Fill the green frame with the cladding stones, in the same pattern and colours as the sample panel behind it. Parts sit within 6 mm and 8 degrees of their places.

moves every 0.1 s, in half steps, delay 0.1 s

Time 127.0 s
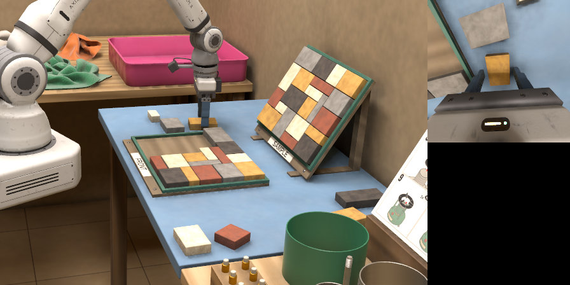C522 R499663693500600500486500599065e448536655

hold
R500500500
R500498500500500500476
hold
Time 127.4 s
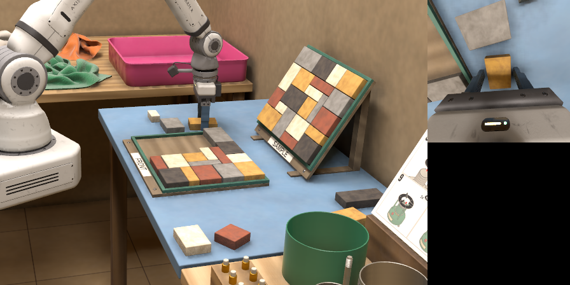C522 R499665693500600500486500599065e449537655

R500500500
hold
hold
hold
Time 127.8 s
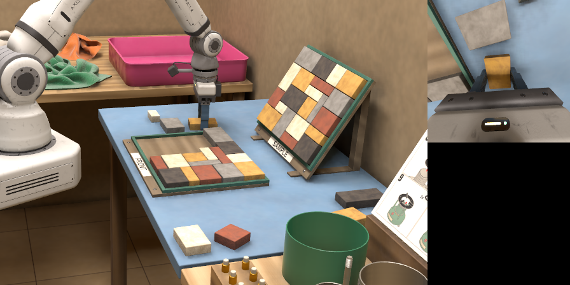C522 R499665693500600500486500599050e449537655

R498496501
R498478501
R499456498500502500500
R500442483500516500500
R498442467500530500500
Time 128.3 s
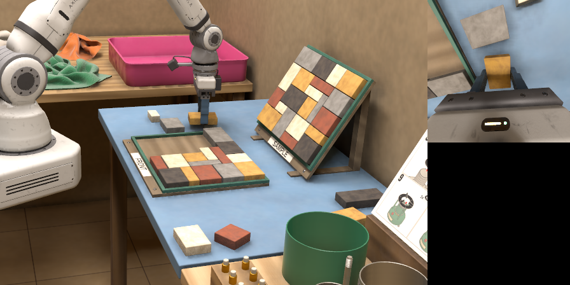C522 R499658692500600500491500600050e446533652

R497456458500536500500
R498474456500538500500
R498486456500540500500
R498490454500540500500
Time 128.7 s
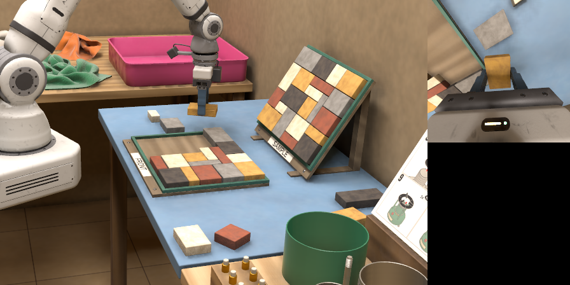C522 R499651684500600500514500599050e443529647

R498494454500540500500
R498498456500540500500
R498498456500540500500
R496498455500540500500
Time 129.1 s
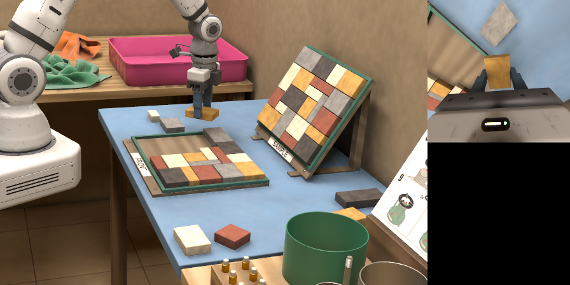C522 R498651674500600500546500589050e441525641

R496498455500540500500
R498498456500540500500
R496500456500540500500
R498502456500540500500
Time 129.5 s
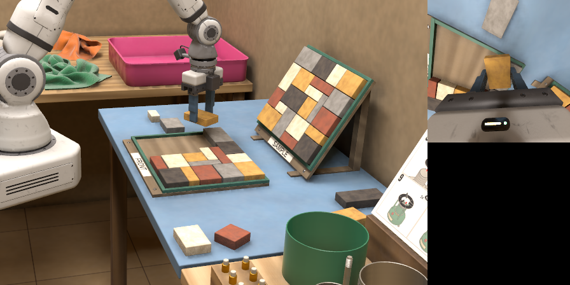C522 R498651666500600500567500574050e441524637

R498502456500540500500
R498504454500540500500
R496508455498540501500
R496510456498538501500
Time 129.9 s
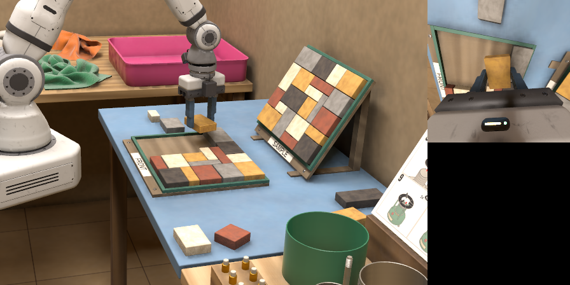C522 R497652656500600500586500552050e440523633

R499512464500532500500
R498512473500526500500
R498508484
R500502494500504500500
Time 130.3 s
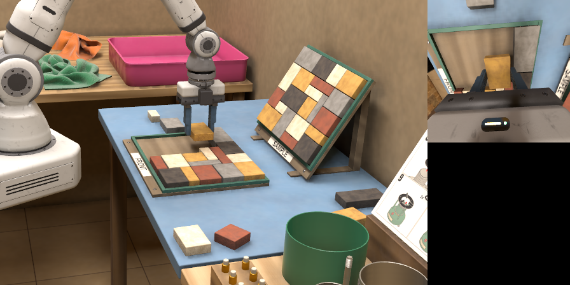C522 R497654649500600500595501532050e442523630

R500498500
hold
hold
hold
R500512500
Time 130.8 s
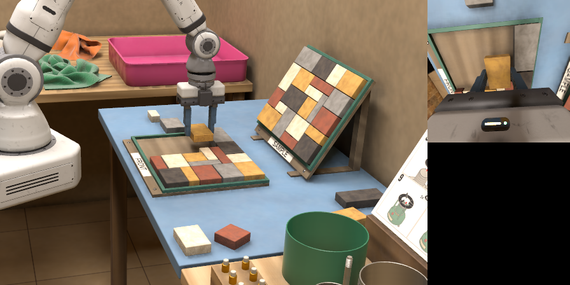C522 R497654649500600500595500532050e442523630

R500526500
R500532500
R500528500
R499522498
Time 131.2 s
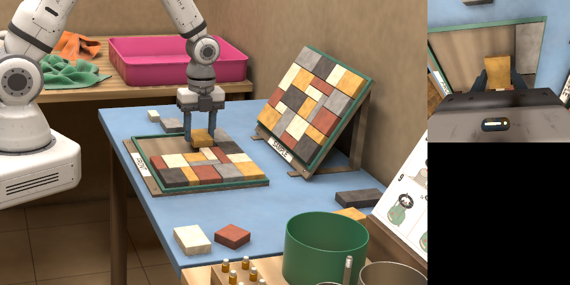C522 R497659649500600500595501532050e445525631

R499514498
R499506498
R499504498500500500510
R499502498500500500504
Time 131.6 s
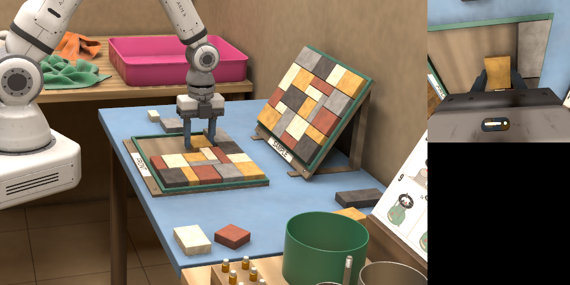C522 R497662649500600500595500532050e448527632

hold
hold
R502498499501500497500
R500486500505500485500
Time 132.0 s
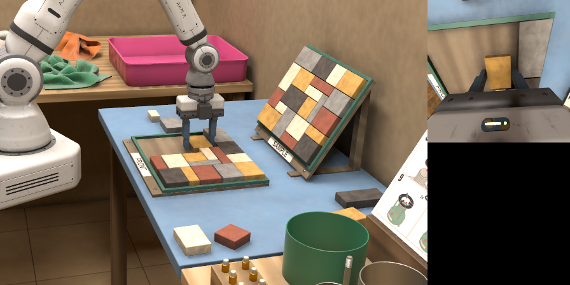C522 R497663649500600500595500532054e448527632

R500476500509500473500
R501478502507500478500
R508492504
R515500505
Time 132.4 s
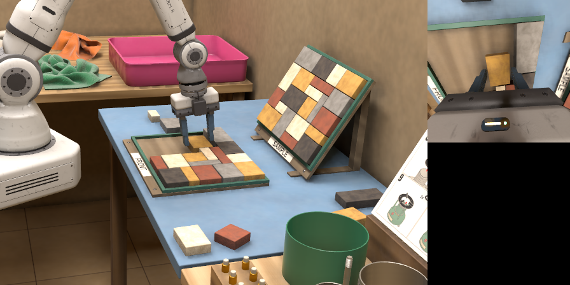C522 R497659649513599504594486531054e442523630

R515502505
R512500504
R510500503
hold
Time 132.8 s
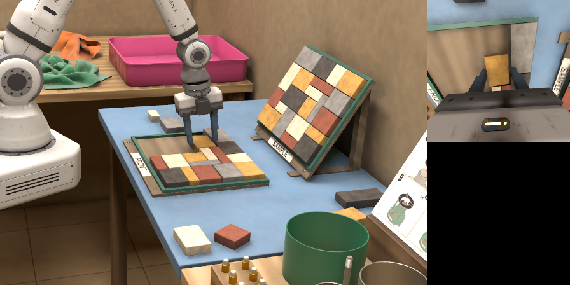C522 R500659650513599504594487531055e443524630

hold
hold
R500480500
R504462494499498498511
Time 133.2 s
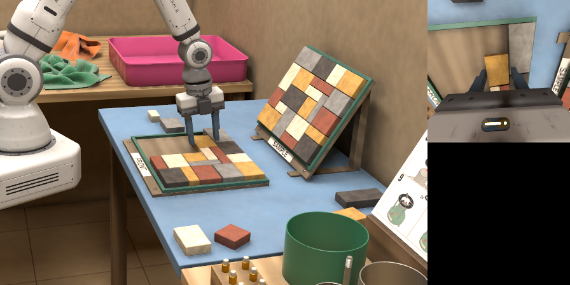C522 R500658650513599504594487531054e443523630

R521458464497486499500
R540472431496470501500
R556486415497462503500
R557494414495460504500
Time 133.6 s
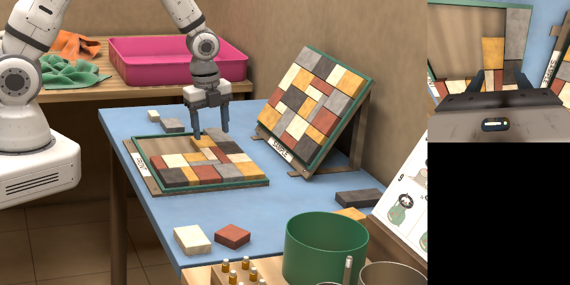C522 R506652641512599505589487545066e441522626

R559498418494460502500
R562500421494460500500
R565500424494460500500
R568500430494460500500
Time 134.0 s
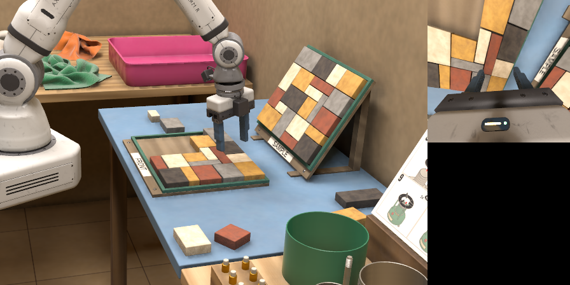C522 R519652624509599505572490568066e448525618

R571500433496460500500
R573500434495460498500
R575500438495460498500
R577500443493460498500
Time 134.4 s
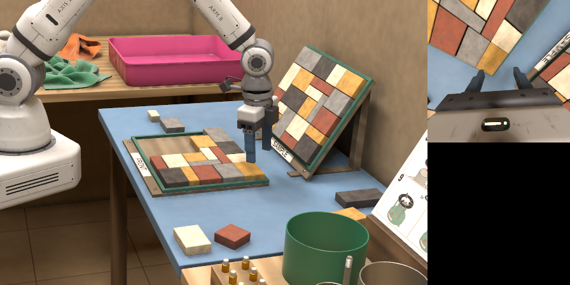C522 R534652610508600504549492587066e457532611

R580500446493460498500
R583500449495462498500
R585500453497462497500
R587500454497460497500
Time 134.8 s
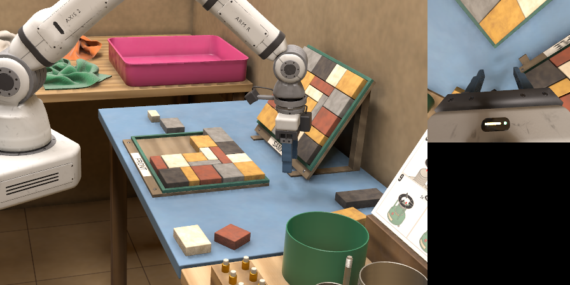C522 R551652599508600503523495597066e467541606

R590500460494460496500
R592502461494460496500
R594506467496460495500
R598512470498462494500
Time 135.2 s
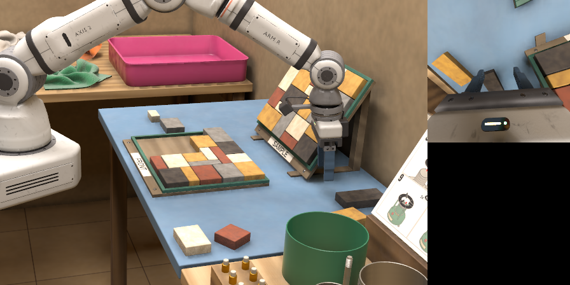C522 R570652591509600503493498600066e478555602

R589518475498466494500
R574522481497472497500
R545514489499482496500
R518506497
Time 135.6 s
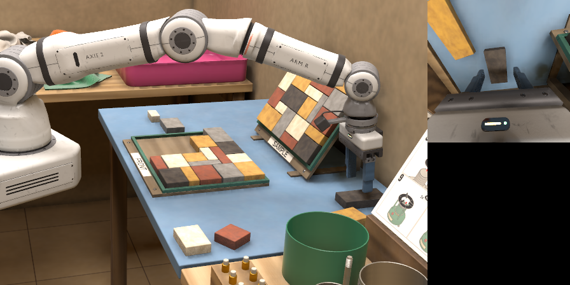C522 R588657586510599504469499595066e490584598

R502496499499500498500
hold
hold
R500514500
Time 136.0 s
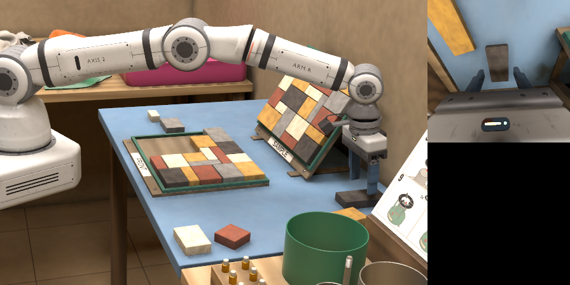C522 R588656586511599504469500595066e490584598

R500528500
R500540500
R500536500
R500526500
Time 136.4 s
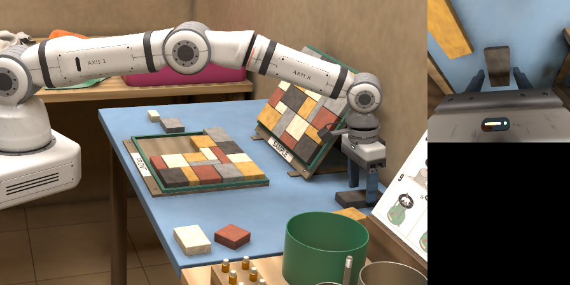C522 R588662586511599504469500595066e491586598

R500516500
hold
hold
hold
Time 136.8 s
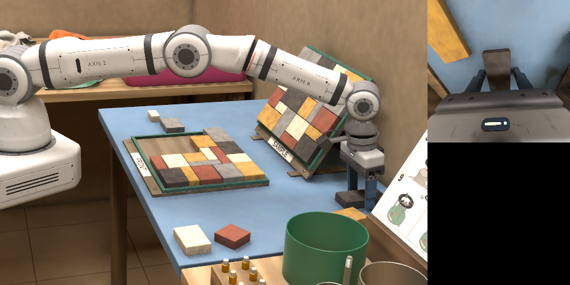C522 R588665586511599504469500595066e491588598

R500500500500500500476
hold
hold
hold
hold
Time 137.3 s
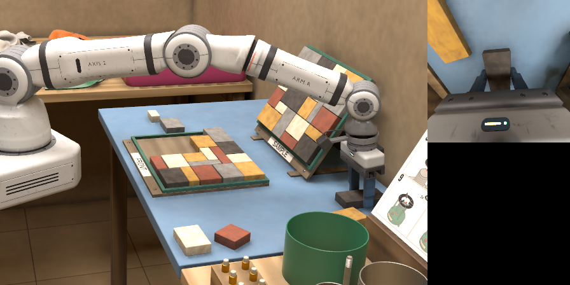C522 R588665586511599504469500595051e491588598

hold
R500486500
R500466500
R486442503499506498500
R459430511500516500500
